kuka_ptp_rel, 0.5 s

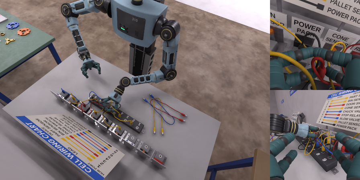R joints 43 68 -100 112 51 44 86, 398 -110 155, 53 84 9, 85 -53 0, 70, tips 19 -43 129, 19 43 129, -19 43 129, -19 -43 129. L joints 6 22 -42 103 141 48 -7, 554 114 88, 93 -1 -36, 10 -95 28, 0, tips 19 2 109, 19 -7 111, -19 -1 107, -19 23 109. Torso joints 770. Base. Camera 807 419 930, -49 -24 -84, -52 85 6

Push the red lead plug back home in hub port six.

R: PTP_REL {A1 -0.01, A2 0.06, A3 -0.02, A4 0.02, A5 -0.04, A6 0.07, A7 0.01}
R: GRIP(69.7)
L: PTP_REL {A1 -1.03, A2 3.75, A3 -1.32, A4 1.39, A5 -3.43, A6 -4.91, A7 -0.57}
